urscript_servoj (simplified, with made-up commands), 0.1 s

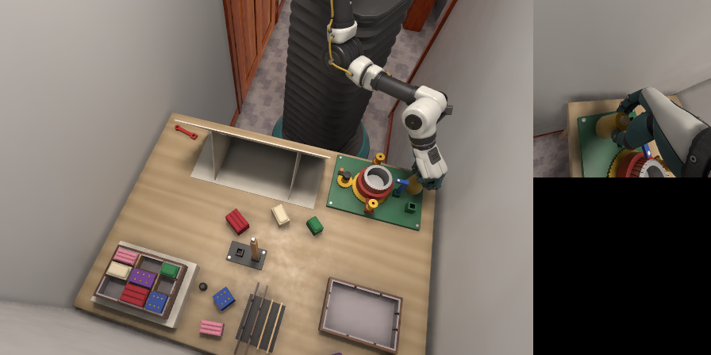R joints 14 8 88 0 -65 12, 526 -300 95, 1 0 -100, 98 -19 1, 33, tips 15 22 124, 24 70 125, 6 70 125, -10 43 56, -22 42 51. Torso joints 448. Base. Camera 499 -924 953, -32 31 -90, 70 71 -1
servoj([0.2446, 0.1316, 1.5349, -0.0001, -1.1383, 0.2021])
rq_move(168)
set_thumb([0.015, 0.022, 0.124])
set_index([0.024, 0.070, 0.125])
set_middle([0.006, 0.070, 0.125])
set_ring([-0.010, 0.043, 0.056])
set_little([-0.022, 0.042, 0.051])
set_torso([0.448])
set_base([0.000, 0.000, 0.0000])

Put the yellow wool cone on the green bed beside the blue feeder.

servoj([0.2449, 0.1324, 1.5349, 0.0009, -1.1377, 0.2023])
rq_move(207)
set_thumb([0.015, 0.031, 0.122])
set_index([0.024, 0.066, 0.124])
set_middle([0.005, 0.066, 0.124])
set_little([-0.021, 0.042, 0.051])
set_base([0.000, 0.000, 0.0002])
